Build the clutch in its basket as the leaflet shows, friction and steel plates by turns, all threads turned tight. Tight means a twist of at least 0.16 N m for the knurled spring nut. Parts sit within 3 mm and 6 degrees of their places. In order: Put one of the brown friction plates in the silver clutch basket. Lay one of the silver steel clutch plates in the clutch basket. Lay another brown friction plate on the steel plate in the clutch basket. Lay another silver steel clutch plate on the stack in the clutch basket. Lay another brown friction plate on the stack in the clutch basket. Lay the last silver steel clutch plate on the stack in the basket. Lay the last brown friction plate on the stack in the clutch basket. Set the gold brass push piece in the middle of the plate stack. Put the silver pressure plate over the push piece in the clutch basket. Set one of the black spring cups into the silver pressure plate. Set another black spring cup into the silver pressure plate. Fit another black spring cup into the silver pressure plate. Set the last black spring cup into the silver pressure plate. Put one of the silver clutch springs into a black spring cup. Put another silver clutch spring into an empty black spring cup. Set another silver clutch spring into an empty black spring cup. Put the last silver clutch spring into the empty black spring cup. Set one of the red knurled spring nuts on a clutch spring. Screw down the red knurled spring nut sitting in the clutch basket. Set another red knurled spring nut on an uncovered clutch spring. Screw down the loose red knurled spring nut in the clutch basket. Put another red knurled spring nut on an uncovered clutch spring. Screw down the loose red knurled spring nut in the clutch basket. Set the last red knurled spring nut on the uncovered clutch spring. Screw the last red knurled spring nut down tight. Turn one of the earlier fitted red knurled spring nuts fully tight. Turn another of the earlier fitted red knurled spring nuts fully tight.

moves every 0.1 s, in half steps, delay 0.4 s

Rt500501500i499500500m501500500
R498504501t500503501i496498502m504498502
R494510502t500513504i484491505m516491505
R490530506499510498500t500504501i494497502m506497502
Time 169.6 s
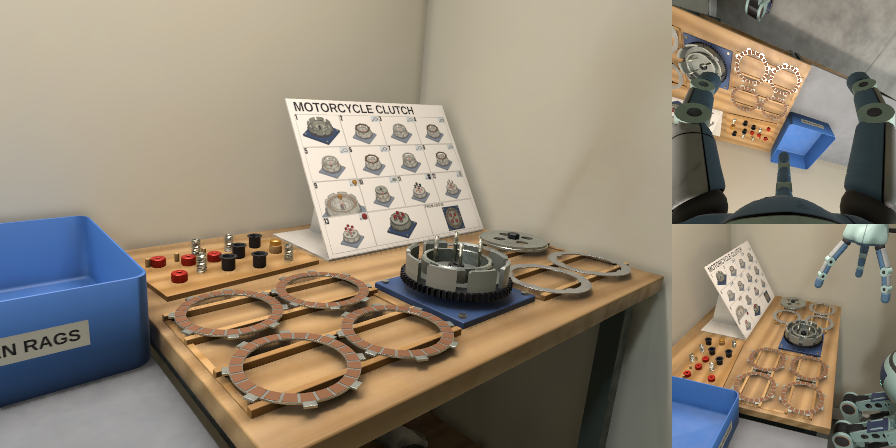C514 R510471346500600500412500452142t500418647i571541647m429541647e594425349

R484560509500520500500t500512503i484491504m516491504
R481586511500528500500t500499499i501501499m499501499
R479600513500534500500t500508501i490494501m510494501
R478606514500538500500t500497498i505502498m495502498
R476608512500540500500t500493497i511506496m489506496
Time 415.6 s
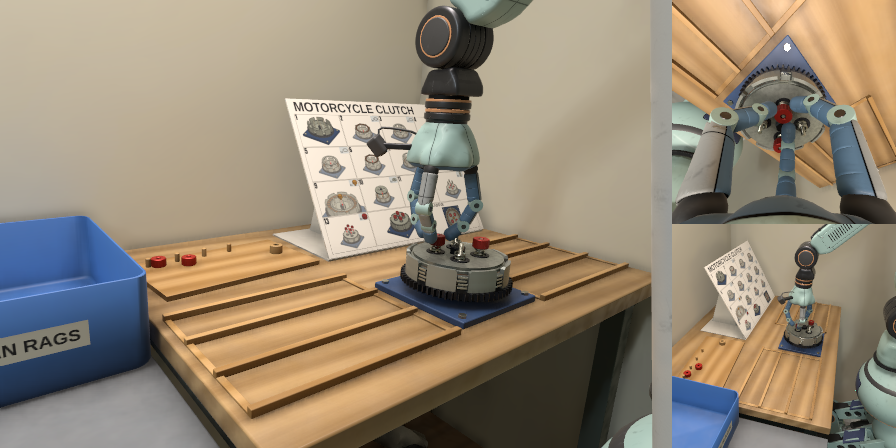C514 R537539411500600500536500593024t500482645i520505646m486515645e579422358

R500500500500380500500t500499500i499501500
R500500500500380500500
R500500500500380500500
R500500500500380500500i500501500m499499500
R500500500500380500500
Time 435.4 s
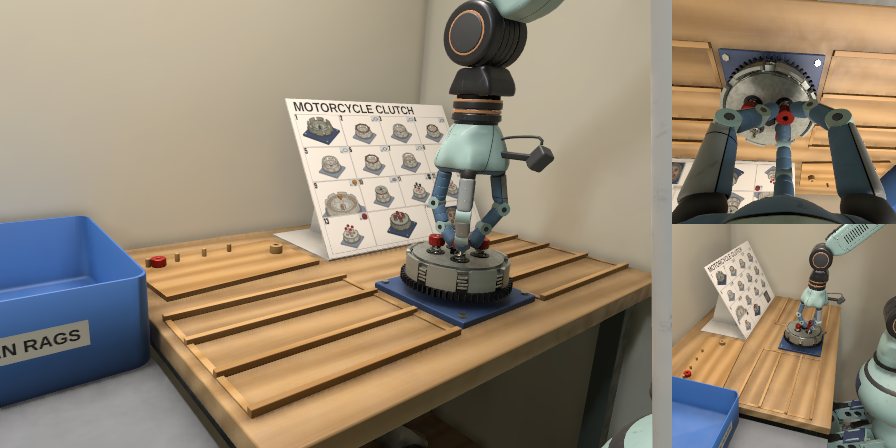C514 R544539402500600501400500492016t500485646i514508646m485508646e585421350

R498500501500612500500
R498500501500610500500i490497496m512496495
R498500501500610500500
R500500503500610500500
R500500503500610500500
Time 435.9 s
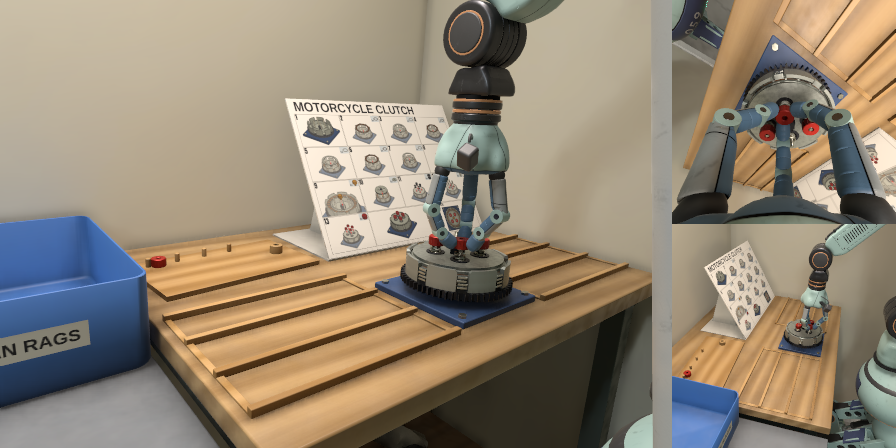C514 R544539402500600500451500587016t500484646i514508645m485507646e585421350

R501500502500612500500
R501500502500612500500
R501500502500610500500
R501500502500610500500
R501500502500610500500
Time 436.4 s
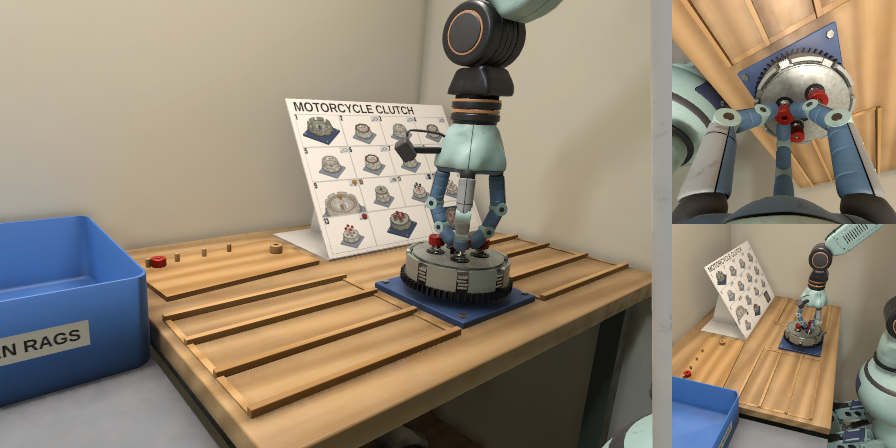C514 R544539402500600500549500587016t500484646i514508646m485508646e585421350

R501502502500610500500
R500502500499610498500
R502500499499612498500
R502500499500604500500
R502500499500564500500
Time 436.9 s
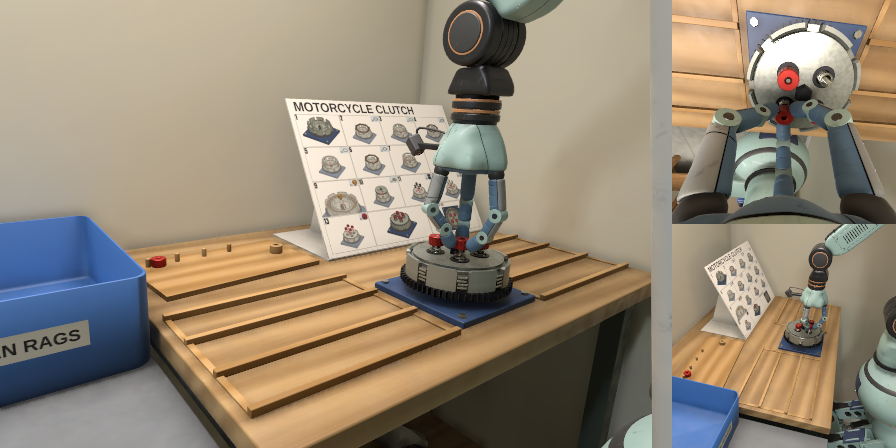C514 R544539402499600500600501503016t500484646i514508646m485508646e585421350

R500500500500524500500
hold
Rt500506498m513495494
Rt500505498i492498496m510496495
R502500499500494500500t500502500i497499499m503499499
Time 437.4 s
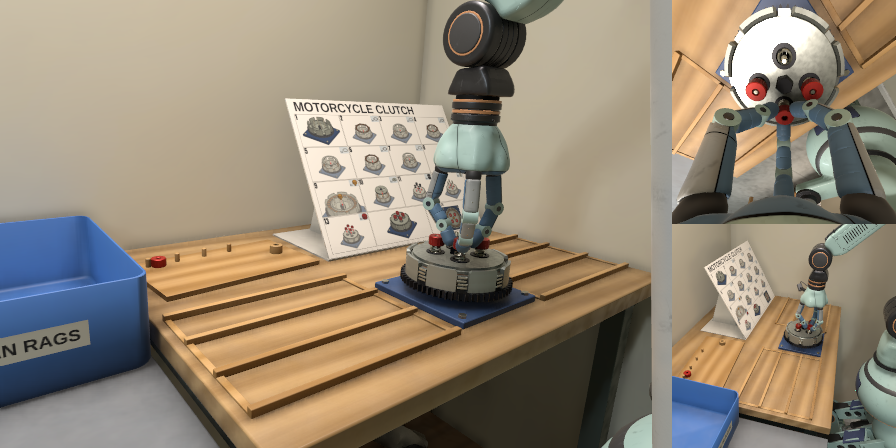C514 R544539402500600500578500437016t500485645i514508646m485508646e585421350

R502500499500482500500t500499500i501501500m499501500
R500496500500442500500t500497500i503502500m497502500
R500494500500402500500t500497499
R500496500500386500500t500498499
R500498500500382500500t500499500m499501500
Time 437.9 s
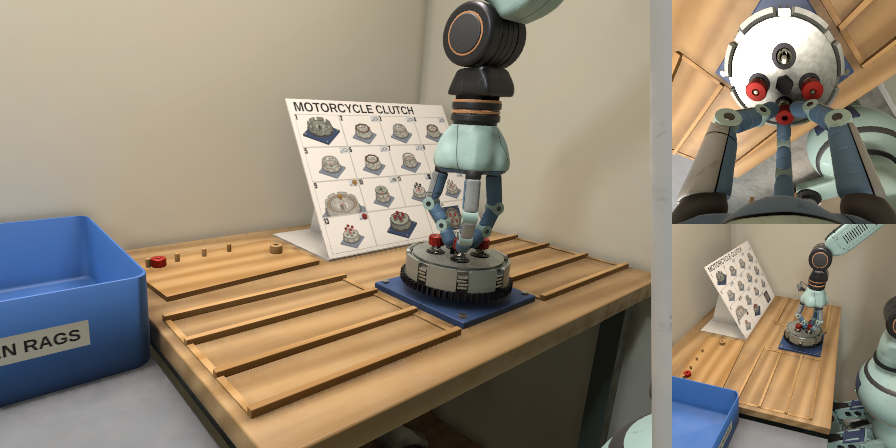C514 R544539402499600500581501442018t500483646i515508646m485508647e585421350

R500500500500380500500t500499500i501501500m499501500
R500500500500380500500t500498501
R500500500500382500500i501501501
R500500500500382500500
R500500500500380500500
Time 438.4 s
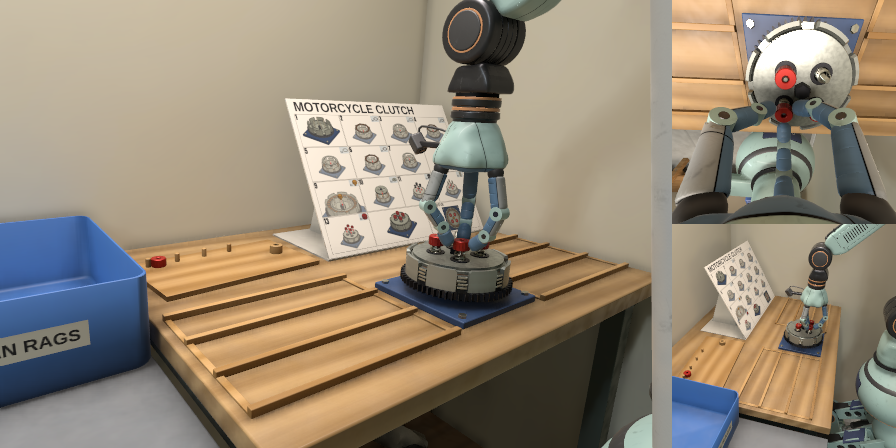C514 R544539402500600500592500539024t500481646i517510646m482510646e585421350

R500500500500380500500
R500500500500382500500
R500500500498382501500
R500500500498380501500
R501500502500380500500
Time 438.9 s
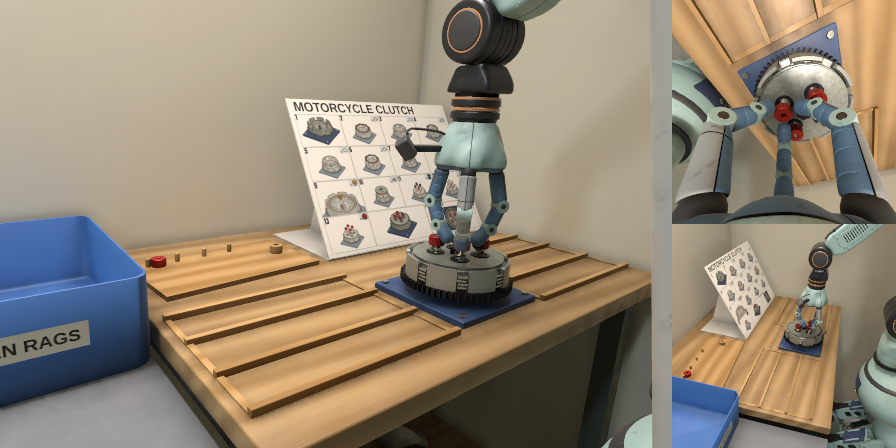C514 R544539402500600500506500600027t500479646i518511647m482511646e585421350

R500500500500380500500
R500500500500382500500
R500500500500380500500
R500500500500380500500
R500500500500380500500
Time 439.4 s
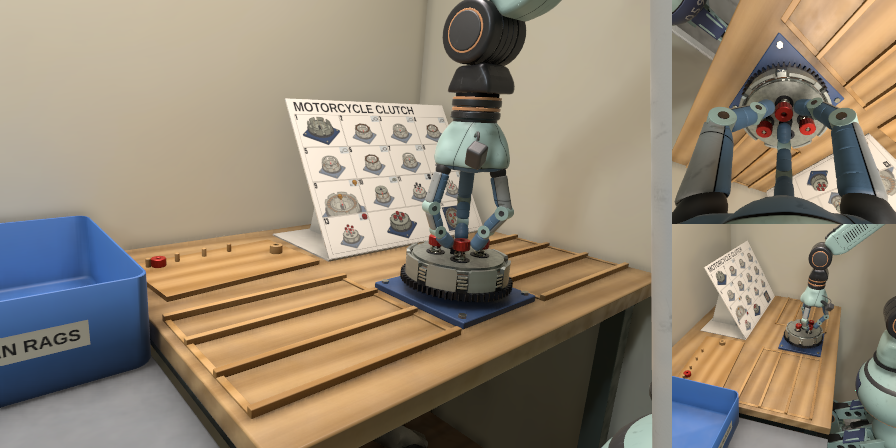C514 R544539402500600500413500550027t500479646i518511647m482511646e585421350

R500500500500380500500
R500500500500380500500
R500500500501380502500
R500500500501382502500
R500500500500380500500
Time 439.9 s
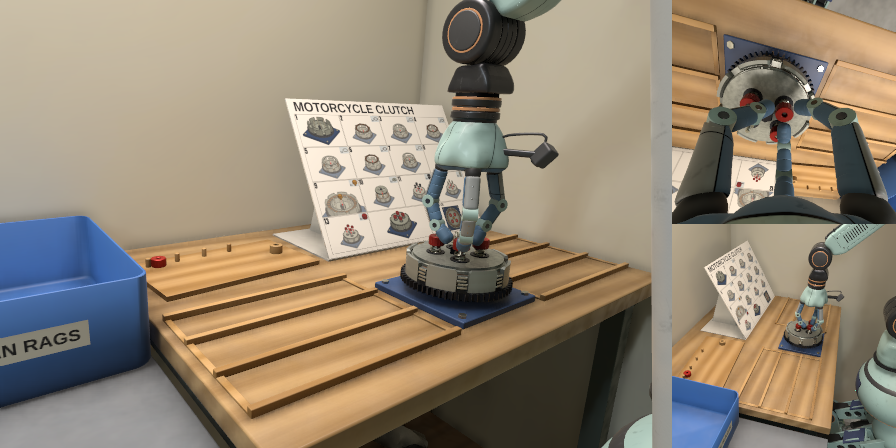C514 R544539402500600500411500454027t500479646i518511647m482511646e585421350

R500504500500380500500
R500506500500390500500
R500504500500432500500
R500502500500474500500
R500500500
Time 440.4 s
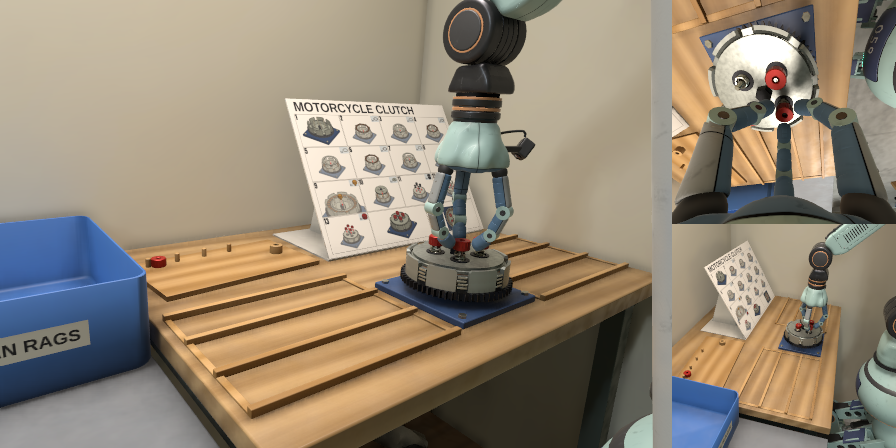C514 R544539402500600500514500401027t500479646i518511647m482511646e585421350

hold
Rt500505500i495497500m504498500
R500500500500506500500
R500500500500518500500t500505500i495497500m504498500
R500500500500554500500t500505500i495497499m504497500
R500500500500590500500t500503499i495497497m504497498
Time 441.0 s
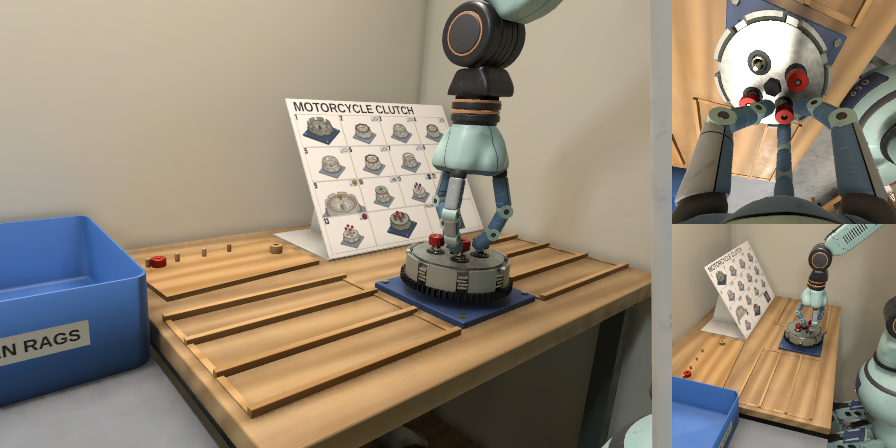C514 R544539402500600500543500410026t500479646i518511647m482511646e585421350

R500500500500608500500t500510495i485492492m513492493
R500500500500610500500t500516490i477488485m521487486
R500500500500612500500t500518489i475487483m523486484
R500500500500612500500m522487485
R500498500500612500500t500517491
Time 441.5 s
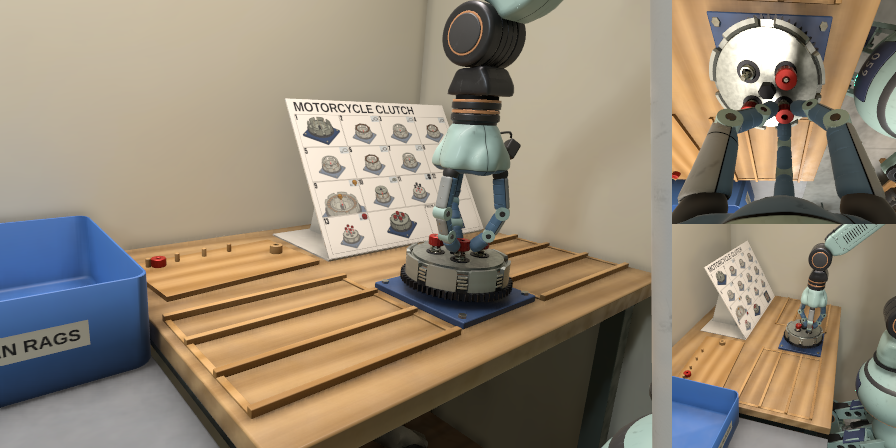C514 R544539402500600500497500400017t500484647i515508647m485509647e585421350

R500498500500612500500m521488486
R500498500500610500500
R500498500500612500500
R500498500500612500500
R498498501500610500500
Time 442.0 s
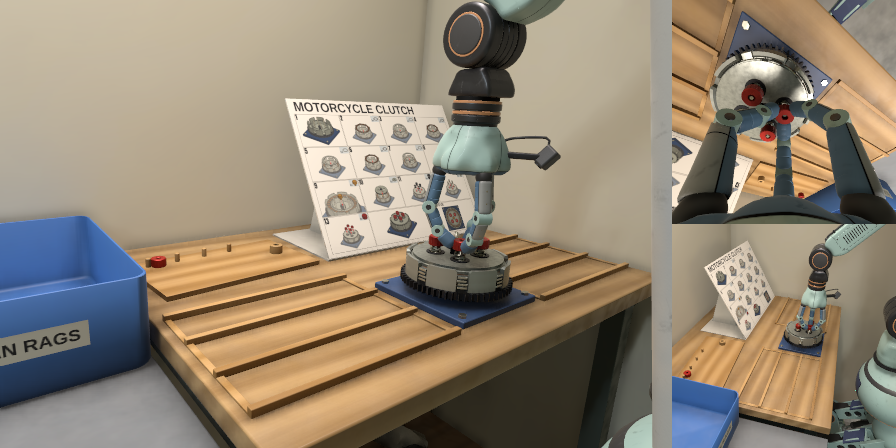C514 R544540402500600500412500452015t500485646i514508646m487507646e585421350

R498498501500610500500
R498498501500612500500
R498498501500610500500
R498498501500612500500
R498498501500610500500
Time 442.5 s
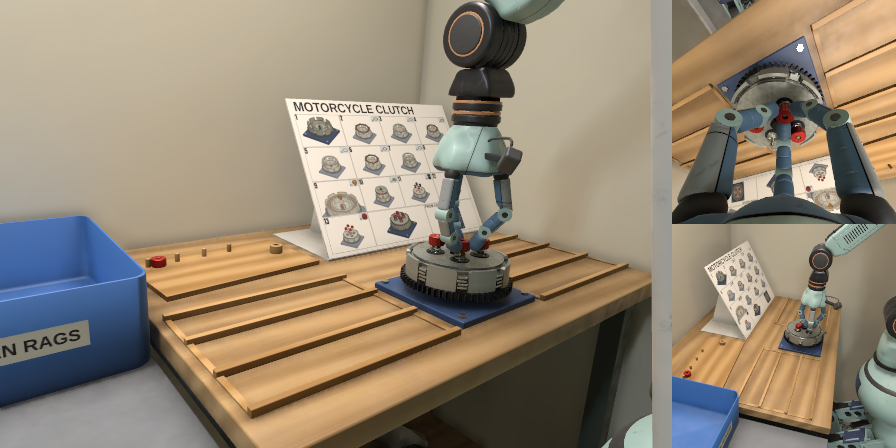C514 R544540402500600501409500541015t500485646i514508646m487507646e585421350

R498498501501612502500
R498498501501612502500m522490486
R500498503500612500500
R500498503500610500500
R500498503500610500500
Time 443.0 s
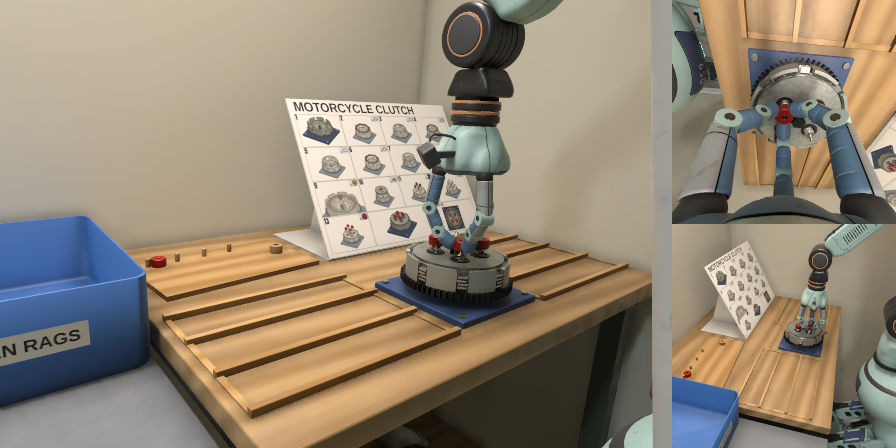C514 R544540402500600500499500600015t500485646i514507646m486507646e585421350

R500498503500612500500
R500498503500612500500
R501498502500610500500
R501498502500612500500
R501498502500612500500
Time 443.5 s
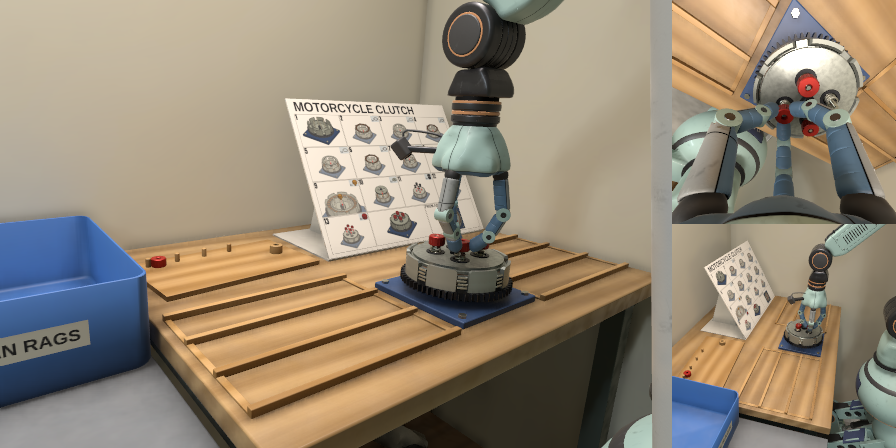C514 R544540402500600500586500551015t500485646i514507646m486507646e584421351

R501498502502602499500
R501498502502566499500
R501498502500524500500
hold
hold
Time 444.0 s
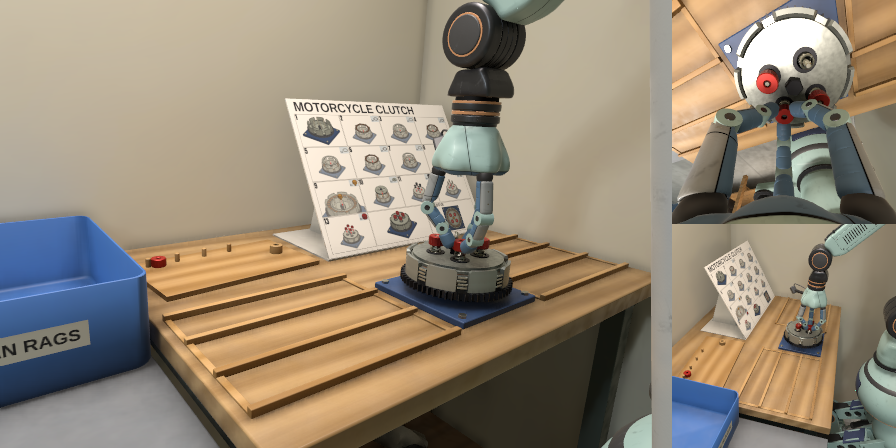C514 R544540402500600500588500453015t500485646i514507646m486507646e585421351

R501498502500492500500t500509496i487493493m512494494
R501498502500480500500t500499500i499500500m501500500
R501496502500442500500t500498500i502501500m498501500
R500494500500402500500t500496500i504501500m497502500
R500496500500382500500m499502499
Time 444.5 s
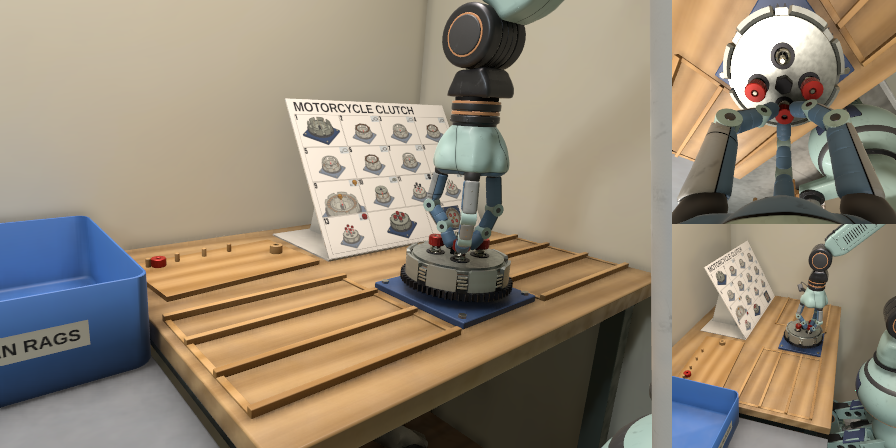C514 R544540402500600500578500437015t500485646i514508646m486508646e585421351

R500498500500380500500
R502500499500380500500t500498500i502501500
R502500499500380500500m499501500
R500500500500380500500i501501500
R500500500500380500500m499501501
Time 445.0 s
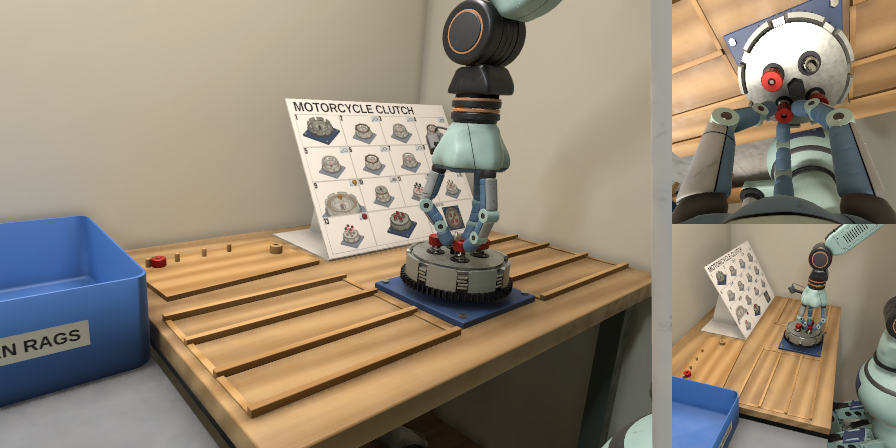C514 R544539402500600500600500506023t500481646i517509647m483509646e585421350

R500500500500378500500
R500500500500380500500t500499501
R500500500500380500500
R500500500500380500500
R500500500500380500500
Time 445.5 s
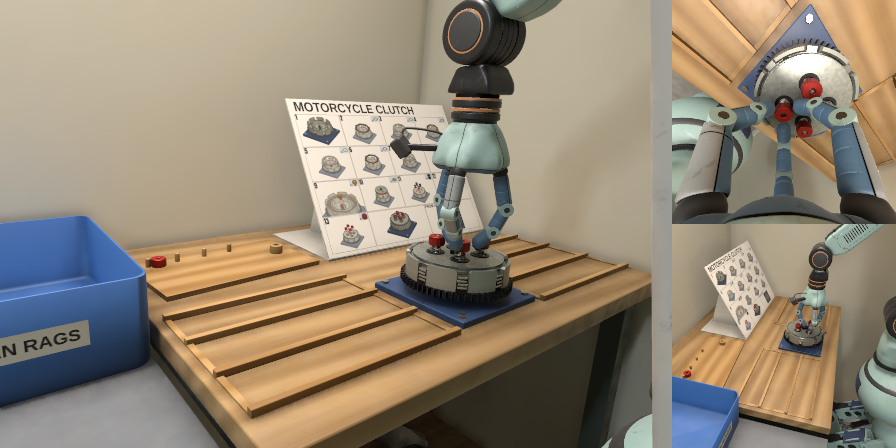C514 R544539402500600500539500592026t500479646i519510647m482511646e585421350

R500500500500380500500
R500500500500380500500
R500500500500378500500
R500500500500380500500
R500500500500382500500
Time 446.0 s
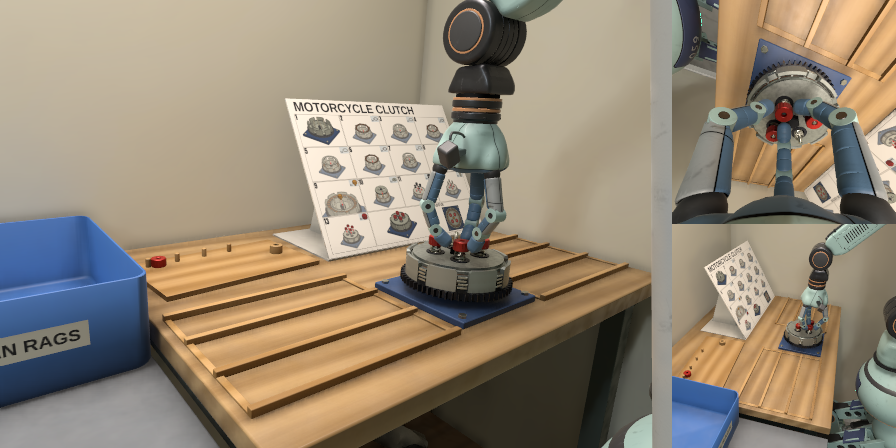C514 R544539402500600501434499576027t500478647i519510647m481511647e585421350

R500500500500382500500
R500500500500380500500
R500500500500378500500
R500500500500380500500
R500500500500382500500
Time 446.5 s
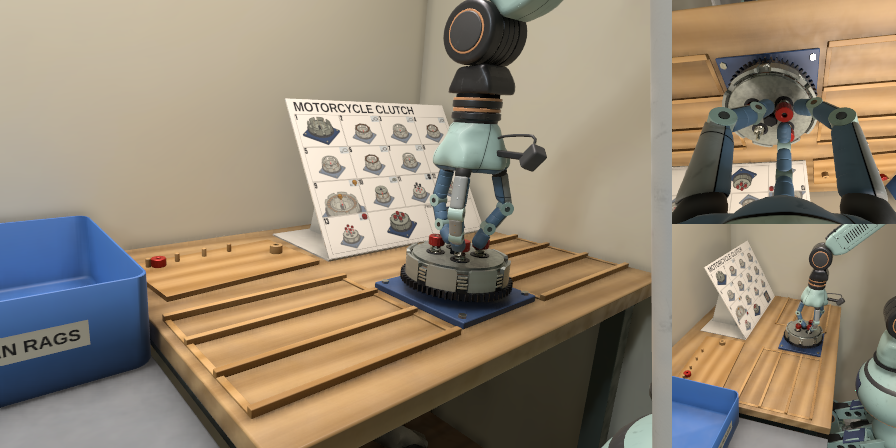C514 R544539402500600500403500474027t500478647i519510647m481511647e585421350

R500500500500382500500
R500504500501380502500
R500506500501388502500
R500504500500430500500
R500500500500474500500
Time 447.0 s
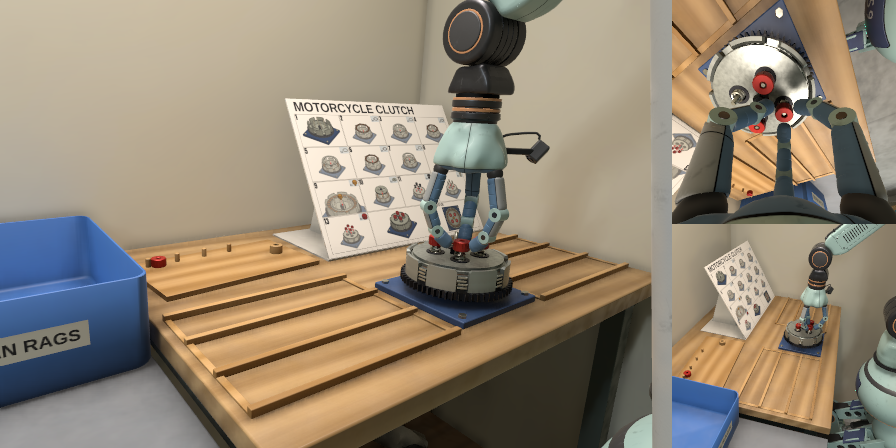C514 R544539402500600500481500402027t500478647i519510647m481511647e585421350

R500500500
hold
Rt500506500i495498500m505497500
R500500500500506500500
R500500500500518500500t500506500i495498500m505497500
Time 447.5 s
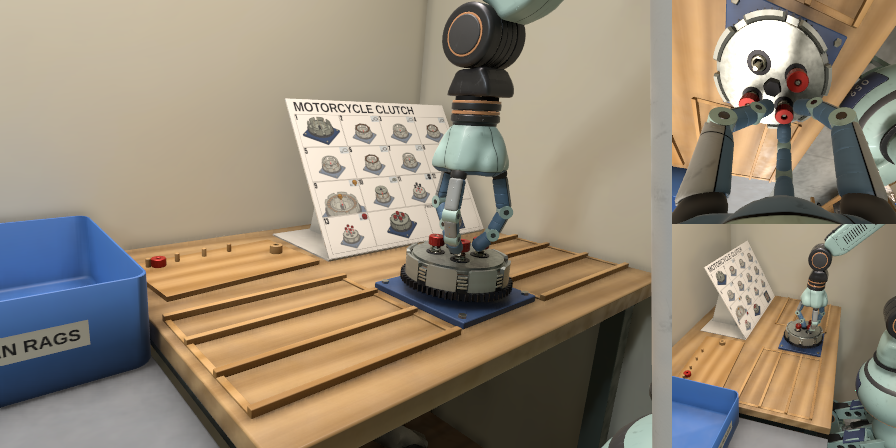C514 R544539402500600500544500410027t500478647i519510647m481511647e585421350

R500500500500554500500t500506500i495497500
R500500500500590500500t500505497i494496497m507496496
R500500500500608500500t500512493i485491491m515490490
R500500500500612500500t500519489i477487484m523485484
R500500500499612498500t500520489i476487484m523485484
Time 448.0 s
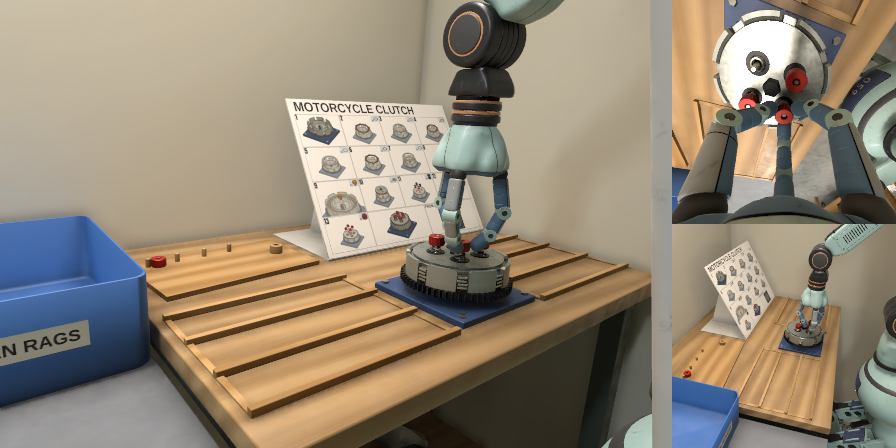C514 R544540402500600500534500406019t500483648i515509647m485509648e585421350

R500498500499610498500i477487484
R500498500500610500500
R500498500500612500500
R500498500500612500500m521485485
R500498500500612500500
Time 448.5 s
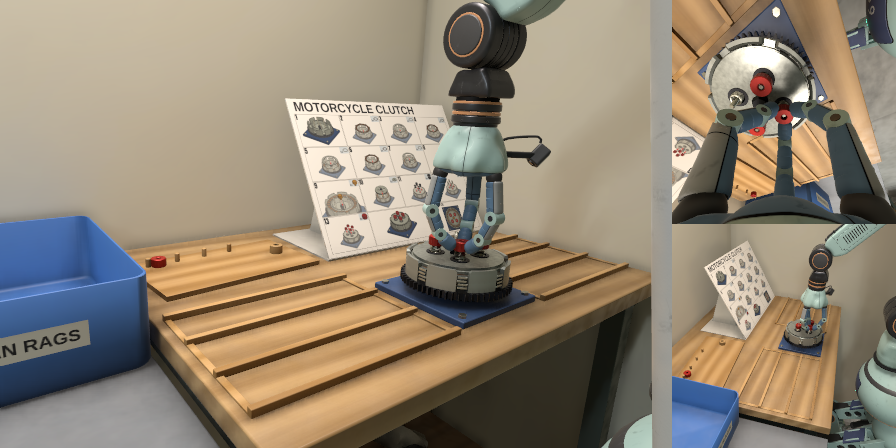C514 R544540402500600500440500420015t500485646i513508646m487509646e584421351

R500498500500612500500
R500498500500610500500
R500498500500610500500
R500498500500612500500
R500498500500612500500m521484485
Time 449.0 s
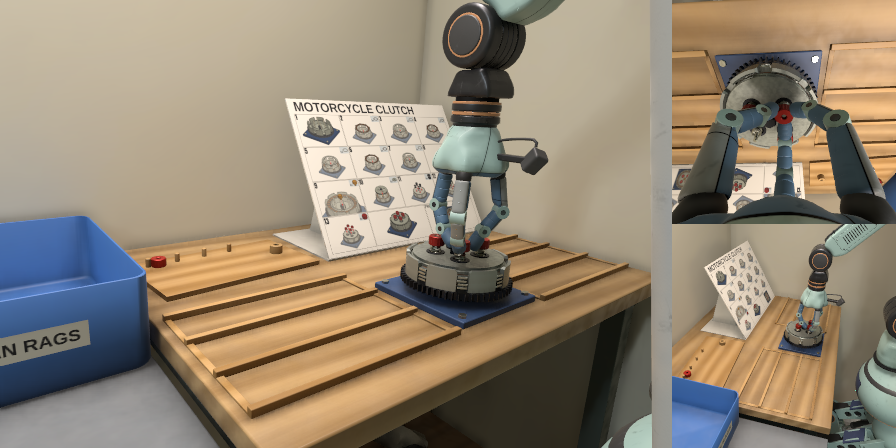C514 R544540402500600500401500512015t500485646i513508646m487509646e585421350

R500498500500612500500
R500498500500612500500
R500498500500612500500
R500498500500612500500
R500498500500610500500
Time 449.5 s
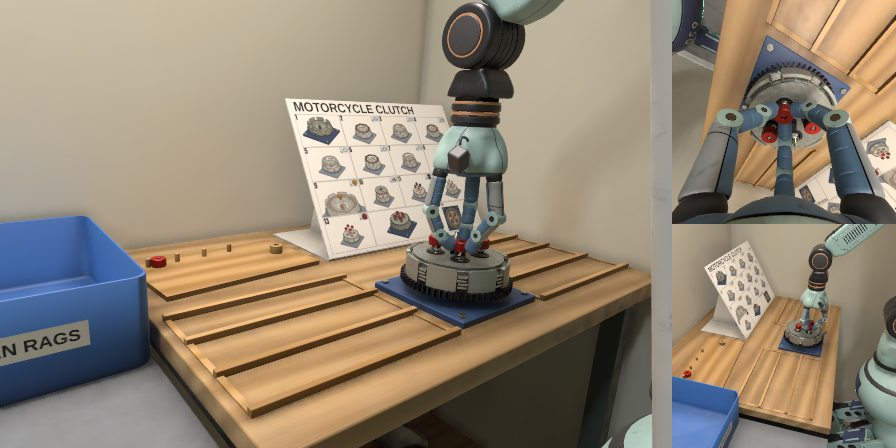C514 R544540402500600500459500591015t500485647i513508646m487509646e584421351

R500498500501612502500
R500498500501612502500
R500498500500612500500
R500498500500612500500
R500498500500612500500
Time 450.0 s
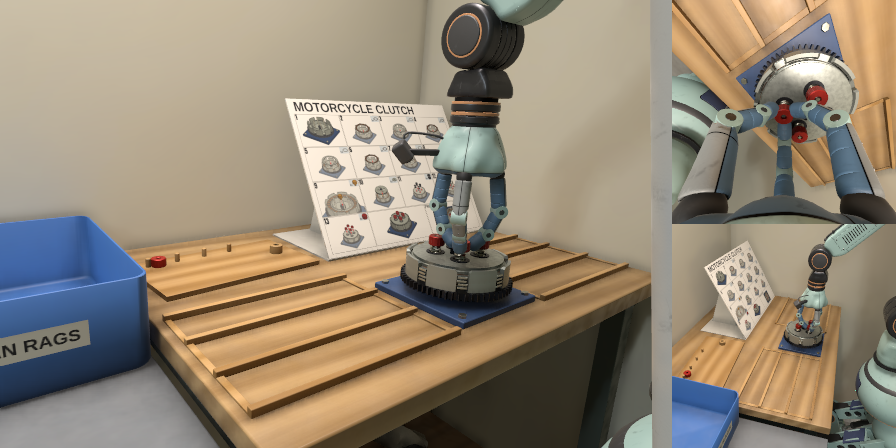C514 R544540402500600500558500582015t500485647i513508646m487508646e584421351

R500498500500612500500i479486485m521483485
R500498500500612500500
R500498500500604500500
R498498501500564500500
hold
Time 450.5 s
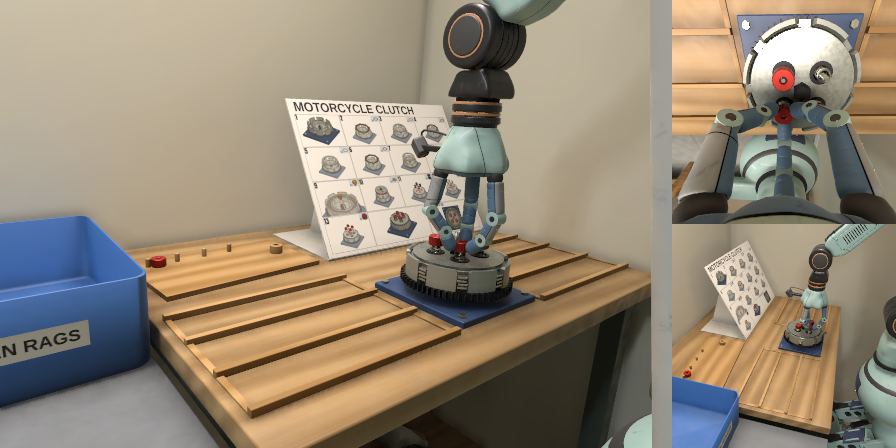C514 R544540402500600500600500491015t500485647i513508646m487508646e584421351

hold
R500498500500500500500
Rt500515492i484489489m516487489
R498498501500494500500t500505498i494496497m506495497
R498498501500480500500t500499500i501501500m499501500
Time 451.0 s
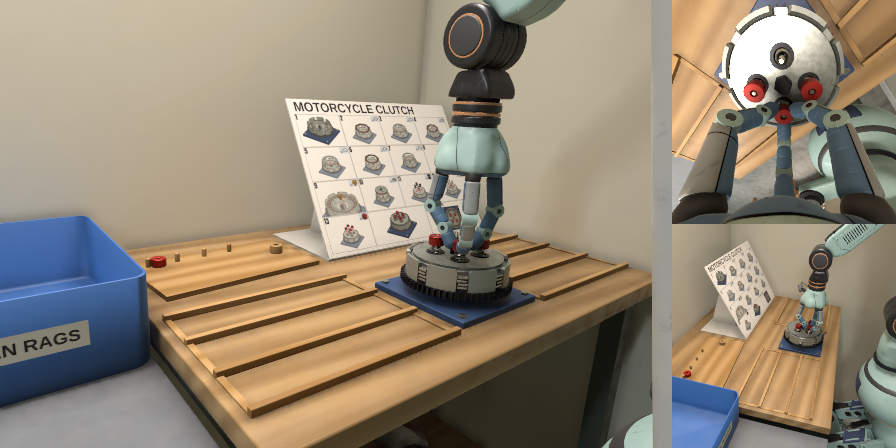C514 R544540402500600500577501436015t500485647i513508646m487508646e584421351

R500496500500442500500t500497500i503501500m497501500
R500494500500404500500t500495500i504501500m497502500
R500496500500384500500
R500498500500378500500
R500500500500380500500
R500500500500382500500i501500500m499500500
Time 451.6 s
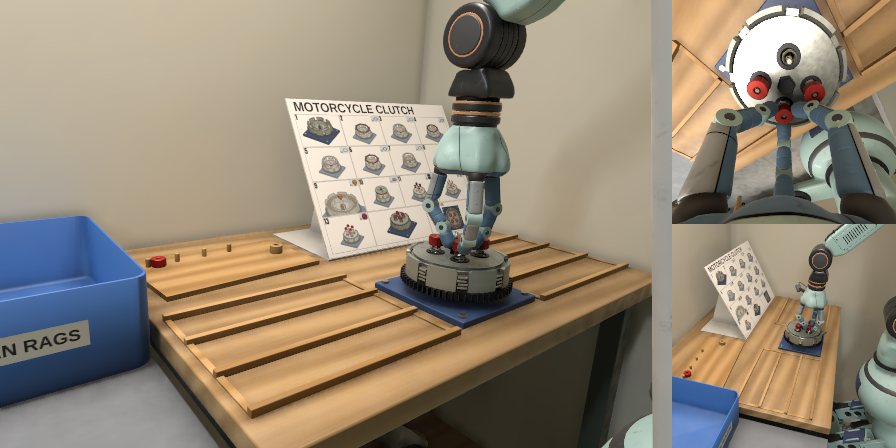C514 R544540402500600500588500453019t500483647i515510647m484509647e585421350

R500500500500380500500
R500500500500380500500i501500500
R500500500500382500500
R500500500500380500500
R500500500500380500500
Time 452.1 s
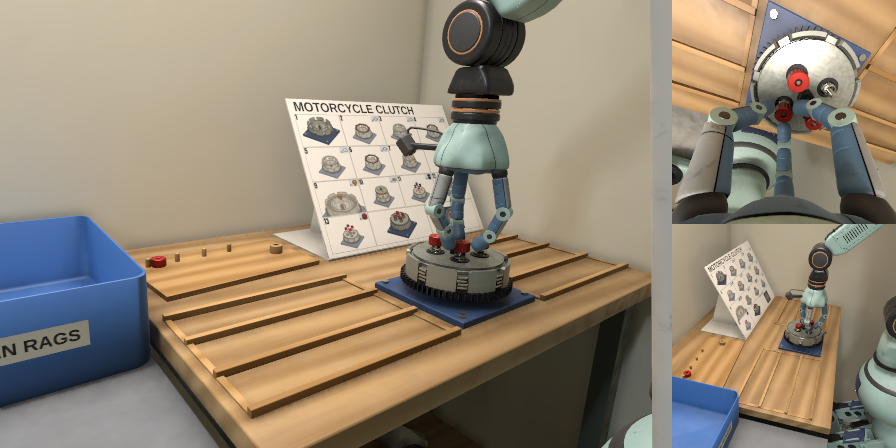C514 R544539402500600500575500566025t500479647i518511647m482510647e585421350

R500500500500380500500
R500500500500382500500
R500500500500380500500
R500500500500380500500
R500500500500380500500
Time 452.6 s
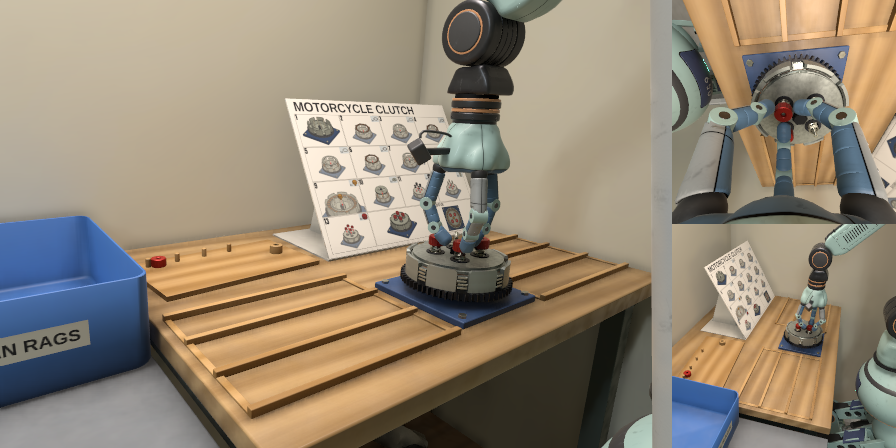C514 R544539402500600500474500596026t500479647i518511647m482510647e585421350

R500500500500380500500
R500500500500382500500
R500500500500382500500
R500500500500380500500
R500500500500378500500
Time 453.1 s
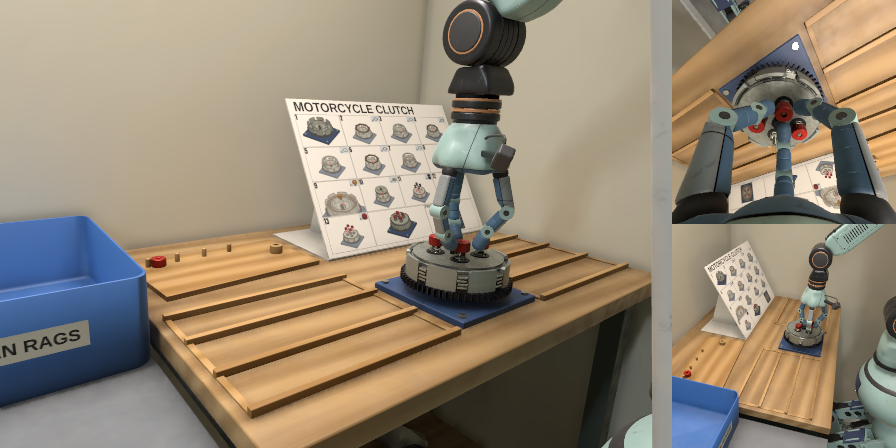C514 R544539402500600500402500518026t500479647i518511647m482510647e585421350

R500500500500380500500
R500500500500380500500
R500502500500380500500
R500504500500380500500
R500504500500390500500
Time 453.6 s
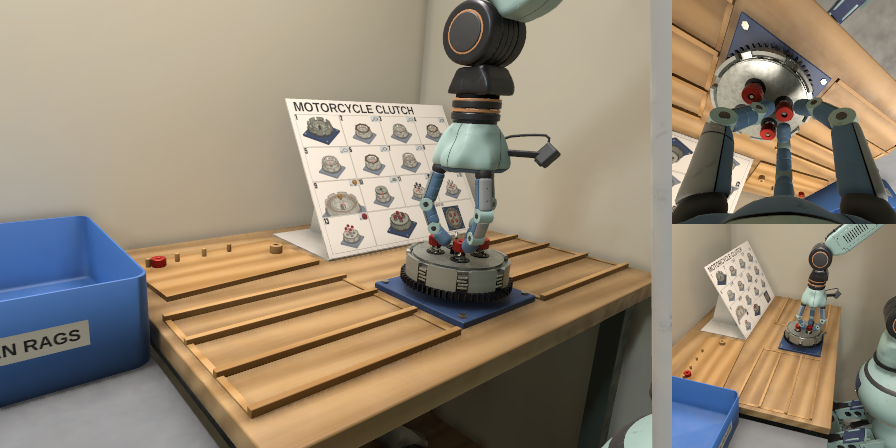C514 R544539402500600500440500420026t500479647i518511647m482510647e585421350

R500504500501430502500
R500502500501474502500
hold
hold
R500500500500506500500t500506500i496498500m505497500
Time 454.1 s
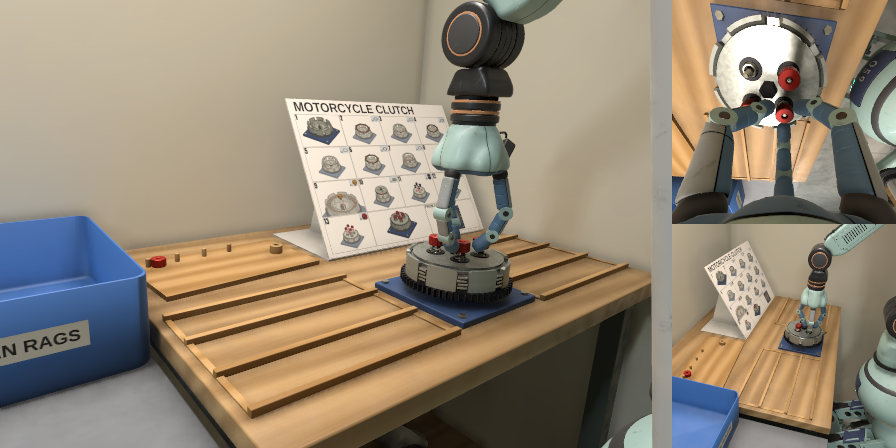C514 R544540402500600500539500408026t500479647i518511647m482510647e584421351

R502500499500518500500
R502500499500554500500t500506500i496497500m505497500
R500500500500590500500t500501500i495497500
R500500500499608498500t500505498i494497498m506496497
R500500500499612498500t500513494i485493492m515490491
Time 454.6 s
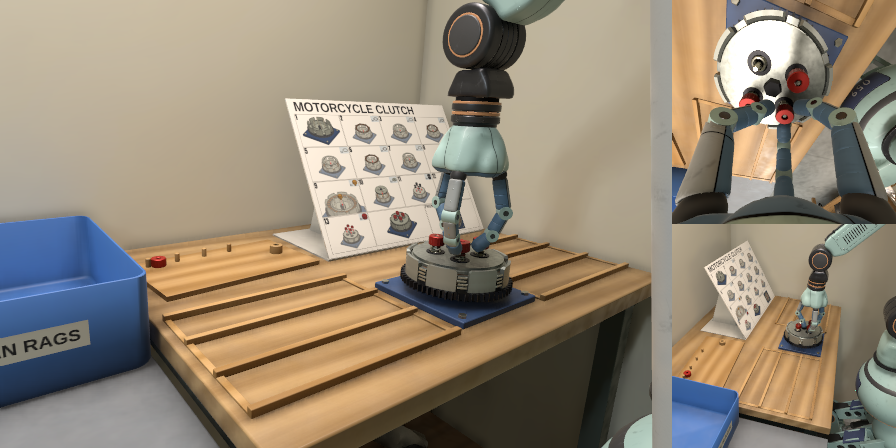C514 R544540402500600500541500409022t500482647i517510647m483509647e585421350

R498500501500610500500t500519489i478489485m523485484
R500500500500610500500t500520489i476488484m524484483
R500500500500612500500i477488484m522484484
R498500501500612500500
R498498501500612500500
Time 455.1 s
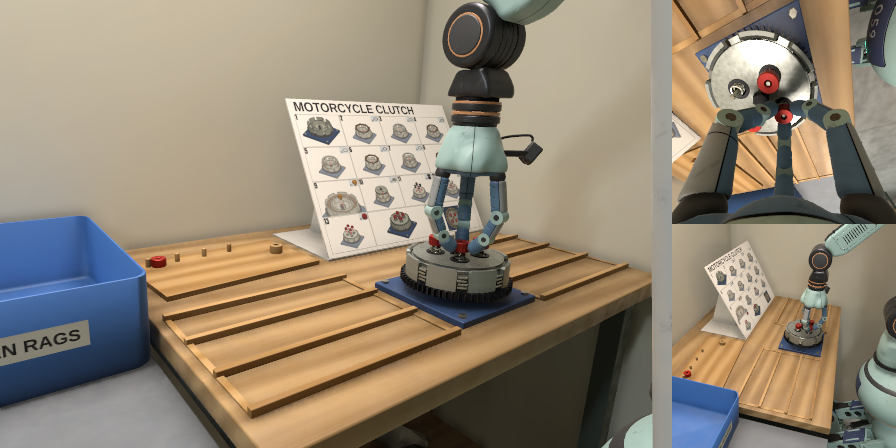C514 R544540402500600500457500410016t500485647i514508647m487509647e584421351

R500498500500610500500
R500498500500610500500
R501498502500610500500
R501498502500610500500
R498498501500610500500
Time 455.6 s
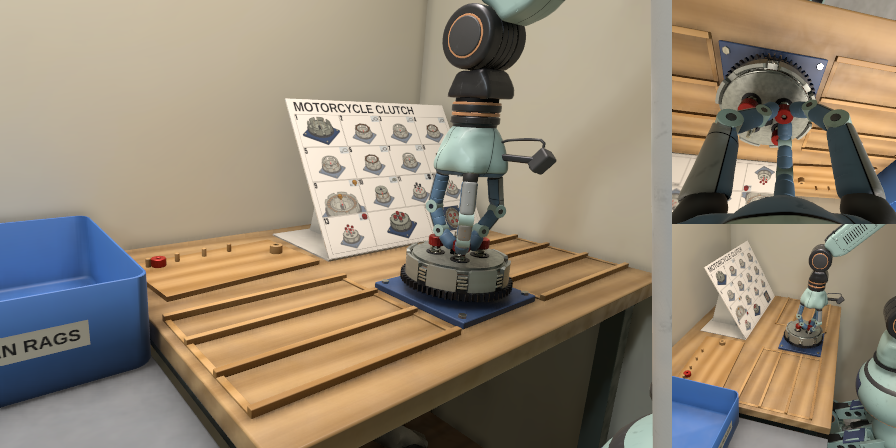C514 R544540402500600500400500492015t500485647i513508646m487509646e584421351

R500498500500612500500m521483484
R501498502500612500500
R501498502500612500500
R500498500500612500500
R500498500500612500500
